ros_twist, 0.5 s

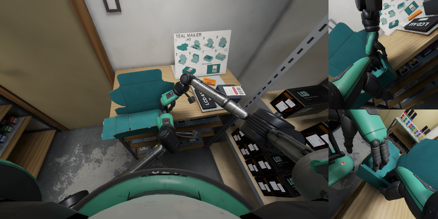R 471 -23 863, 1 -4 -100, -24 97 -4, 4, tips 15 42 122, 20 61 125, 4 61 125, -12 61 121, -27 60 109. L 363 -17 882, 21 4 -98, -97 -8 -21, 83, tips 15 2 124, 21 -96 125, 4 -96 125, -13 -96 122, -27 -94 107. Base. Head 0 53. Camera 86 0 1409, 58 0 -81, 0 -100 0

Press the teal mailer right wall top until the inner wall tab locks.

right_twist: {linear: {x: 0.000, y: 0.000, z: -0.002}, angular: {x: 0.00, y: 0.00, z: 0.00}}
right_gripper: {position: 0.000}
right_thumb: {thumb_x: -0.004, thumb_y: -0.027, thumb_z: 0.014}
right_index: {index_x: 0.001, index_y: 0.015, index_z: 0.006}
right_middle: {middle_x: -0.001, middle_y: 0.007, middle_z: 0.003}
right_ring: {ring_x: 0.001, ring_y: 0.002, ring_z: 0.001}
right_little: {little_x: 0.000, little_y: 0.000, little_z: 0.000}
left_twist: {linear: {x: 0.002, y: -0.004, z: 0.035}, angular: {x: 0.01, y: 0.00, z: 0.00}}
left_gripper: {position: 0.083}
left_thumb: {thumb_x: 0.000, thumb_y: 0.000, thumb_z: 0.000}
left_index: {index_x: 0.000, index_y: 0.000, index_z: 0.000}
left_middle: {middle_x: 0.000, middle_y: 0.000, middle_z: 0.000}
left_ring: {ring_x: 0.000, ring_y: 0.000, ring_z: 0.000}
left_little: {little_x: 0.000, little_y: 0.000, little_z: 0.000}
cmd_vel: {linear: {x: 0.000, y: 0.000}, angular: {z: 0.000}}
head: {pan: 0.00, tilt: 0.00}
